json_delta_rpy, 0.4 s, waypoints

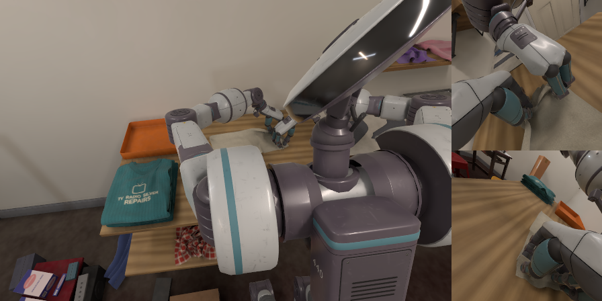R 683 -123 801, 1 1 -100, -17 98 1, 7, tips 20 42 154, 30 72 154, 6 67 155. L 784 -101 808, 0 -1 -100, 0 100 -1, 0, tips 22 -49 153, 30 -66 155, 7 -61 153. Base. Camera -178 213 1660, 71 -3 -71, -11 -99 -6

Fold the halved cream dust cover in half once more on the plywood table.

{"right": {"position": {"x": 0.0, "y": 1.8, "z": -5.1}, "rotation": {"roll": 0.2, "pitch": 0.2, "yaw": 0.0}, "grip": 0.00, "thumb": {"thumb_x": 1.3, "thumb_y": 1.7, "thumb_z": -0.3}, "index": {"index_x": 0.0, "index_y": -7.0, "index_z": 0.1}, "middle": {"middle_x": 0.0, "middle_y": -6.0, "middle_z": -1.0}}, "left": {"position": {"x": 0.6, "y": 0.1, "z": -0.7}, "thumb": {"thumb_x": 4.2, "thumb_y": -35.8, "thumb_z": -17.6}, "index": {"index_x": -2.4, "index_y": 27.0, "index_z": -13.2}, "middle": {"middle_x": 0.2, "middle_y": 9.4, "middle_z": -5.7}}, "base": {"forward": 0.1, "left": 0.0, "turn_left": 0.0}}
